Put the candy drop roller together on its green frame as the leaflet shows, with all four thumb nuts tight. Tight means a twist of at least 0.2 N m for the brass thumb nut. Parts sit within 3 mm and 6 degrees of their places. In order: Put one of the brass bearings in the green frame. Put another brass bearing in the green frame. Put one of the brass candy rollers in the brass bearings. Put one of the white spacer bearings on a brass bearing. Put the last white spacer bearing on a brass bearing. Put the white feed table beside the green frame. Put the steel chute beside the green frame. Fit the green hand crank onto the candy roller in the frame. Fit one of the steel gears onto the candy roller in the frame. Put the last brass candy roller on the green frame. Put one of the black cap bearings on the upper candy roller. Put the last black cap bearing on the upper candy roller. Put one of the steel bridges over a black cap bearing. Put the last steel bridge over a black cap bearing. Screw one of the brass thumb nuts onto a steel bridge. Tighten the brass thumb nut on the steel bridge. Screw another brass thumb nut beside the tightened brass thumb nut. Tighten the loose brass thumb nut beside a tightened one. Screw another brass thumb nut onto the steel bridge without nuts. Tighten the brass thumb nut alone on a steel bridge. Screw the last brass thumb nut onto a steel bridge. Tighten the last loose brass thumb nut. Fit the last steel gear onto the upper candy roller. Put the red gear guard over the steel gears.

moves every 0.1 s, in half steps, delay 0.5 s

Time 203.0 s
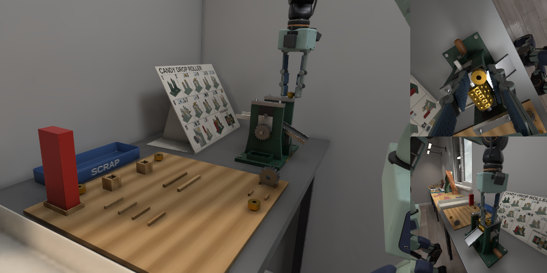C516 R571530483501600499577499436036e568432400

R500500500498390501500
R500500500498390501500
R501500502501390502500
R500500500501388502500
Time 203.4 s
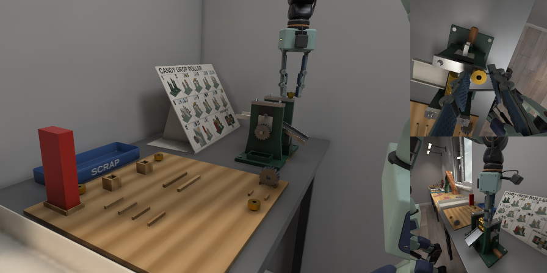C516 R571530483501600499599499514036e574431401

R502500499500388500500
R500500500498390501500
R500500500499390503500
R500500500501390502500
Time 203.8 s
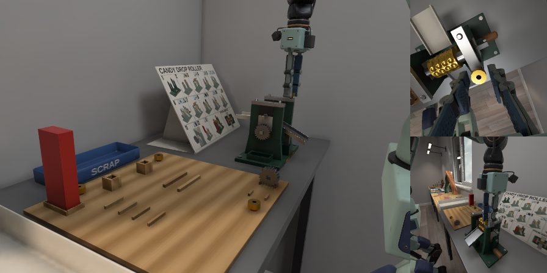C516 R571530483501600499557501582036e578430401

R499500498501396502500e510498501
R499500498500436500500
hold
R500500500500498500500
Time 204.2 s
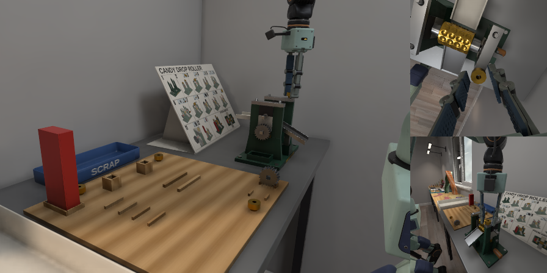C516 R571530483501600499476501597036e583430402

R500500500500500500477
hold
R500502500
hold
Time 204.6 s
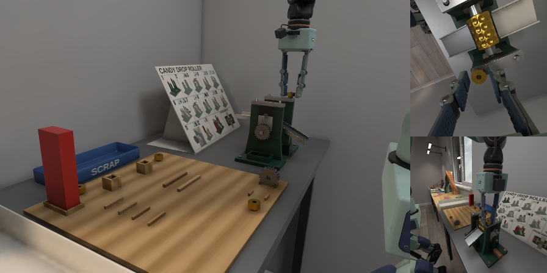C516 R571530483501600499419501559036e585429402

R500502500500508500500
R500502500500548500500
R500502500500588500500
R500500500499606498500
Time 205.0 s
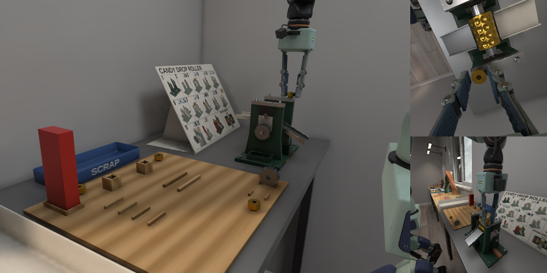C516 R571530483501600499419501558027e585429402

R500500500499610498500
R500500500499610498500
R500500500499610498500
R500500500499612498500
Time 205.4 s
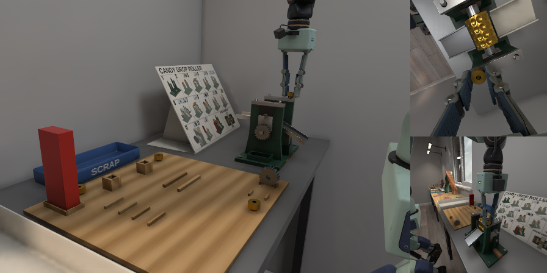C516 R571530483501600499429501570025e585429402

R500500500499610498500
R500500500499612498500
R500500500499612498500
R500500500501610497500
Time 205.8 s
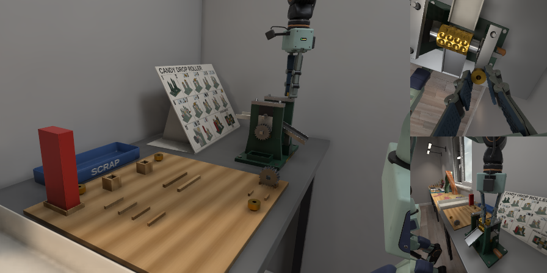C516 R571530483500600499502501600025e581430402

R500500500501612497500
R500500500502610499500
R500498500500610500500
R500498500499610498500
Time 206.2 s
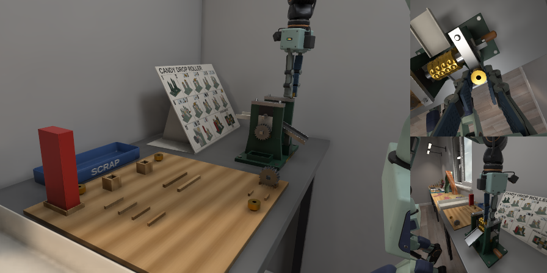C516 R571530483501600499576500565025e576430401

R500498500499610498500
R500498500501610497500
R498498501501612497500
R498498501501612497500
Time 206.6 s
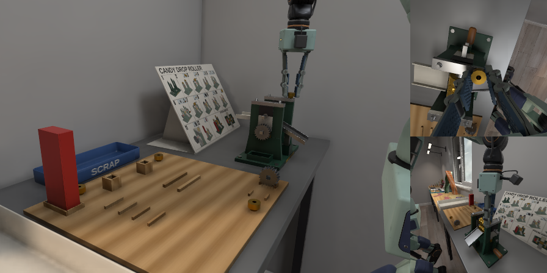C516 R571530483501600499599499487024e571431400

R498498501502612499500e464514497
R498498501502610499500
R498498501500610500500
R499498503500610500500
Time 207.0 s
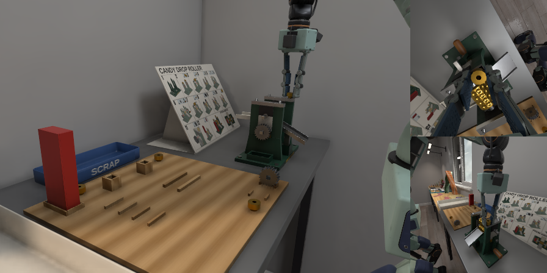C516 R571530483500600499557499418024e566433400

R499498503499604498500
R499496503501566497500
hold
hold
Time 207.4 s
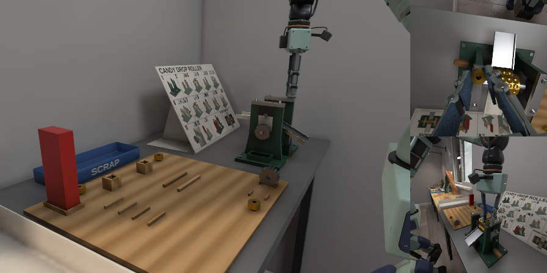C516 R571530483501600499477499403024e559435400

R500496500500500500500
hold
R500496500500500500514
R500498500500500500513
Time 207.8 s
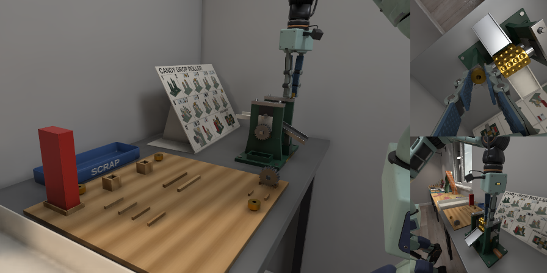C516 R571530483501600499420500440024e553439400

hold
hold
R500502500500492500500
R502500499500456500500
R502500499500418500500
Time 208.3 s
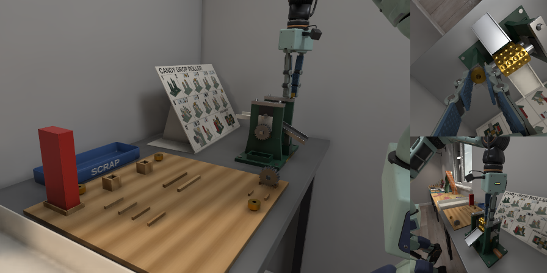C516 R571530483501600499419500441027e553439400

R500500500498400501500
R500500500498396501500
R500500500501396502500
R501500497501396502500
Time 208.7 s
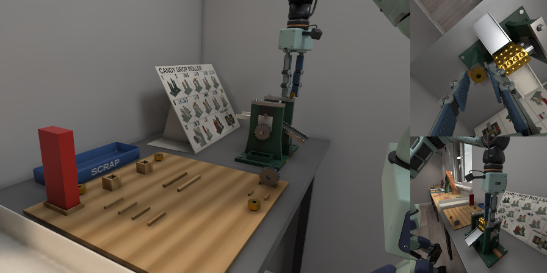C516 R571530483501600499423500436036e553439400

R500500500500396500500
R500500500498396501500
R500500500498396501500
R500500500500396500500
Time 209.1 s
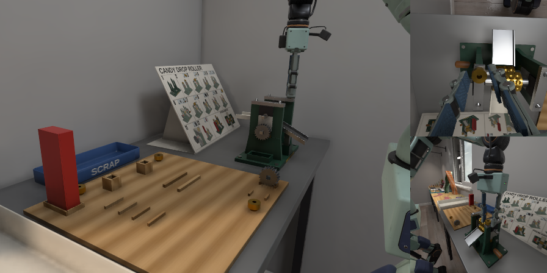C516 R571530483501600499488499401036e559436400

R500500500501396502500
R500498500499396503500
R502500499498398501500
R500500500500396500500
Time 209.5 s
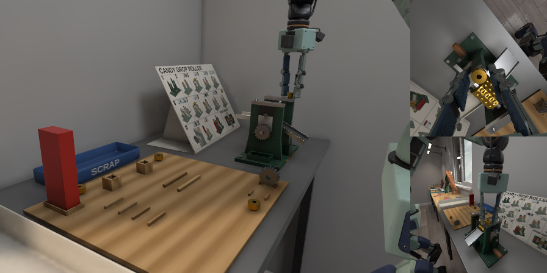C516 R571530483501600499562499421036e566433400

R500500500501396502500
R500500500499394503500
R500500500498396501500
R500500500500396500500
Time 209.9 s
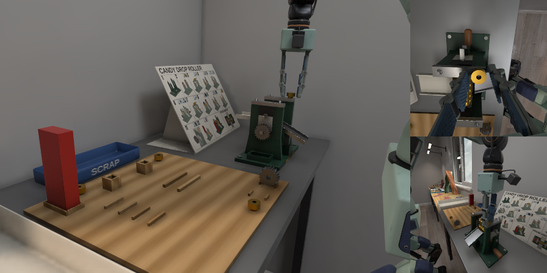C516 R571530483501600499599499488036e571431400

R500500500501396502500
R500500500501396502500
R500500500500396500500
R499500498500396500500
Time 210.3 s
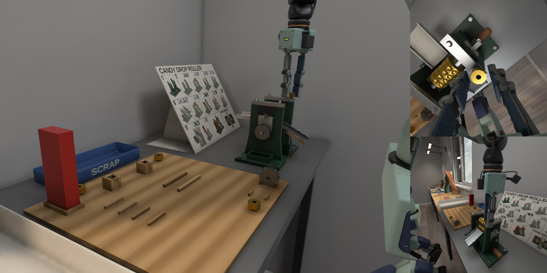C516 R571530483500600499578500562036e576430401

R500500500498396501500
R502500499499396503500
R500500500499396503500
R500500500501396502500
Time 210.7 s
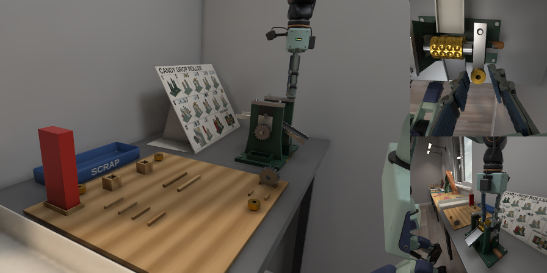C516 R571530483501600499511501599036e580430402

R500500500501396502500
R500500500500402500500e510500501
R500500500500440500500
hold
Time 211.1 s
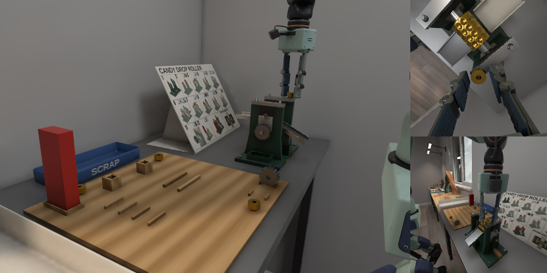C516 R571530483501600499437501578036e585430402

R502500499500498500500
R502500499500500500476
hold
R500502500
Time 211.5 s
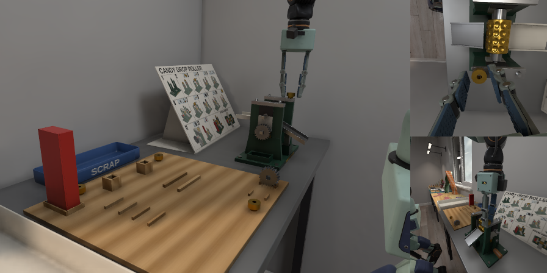C516 R571530483501600499401501516036e588430403

hold
hold
hold
R500502500500508500500
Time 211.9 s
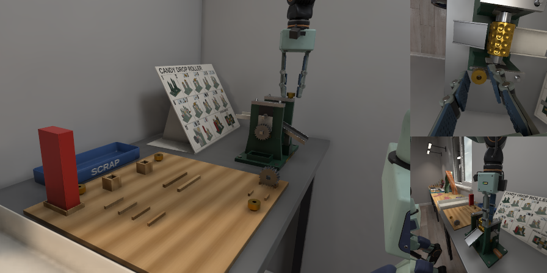C516 R571530483501600499401501513032e588430403

R500502500500544500500
R500502500500584500500
R500500500499602498500
R500500500499606498500
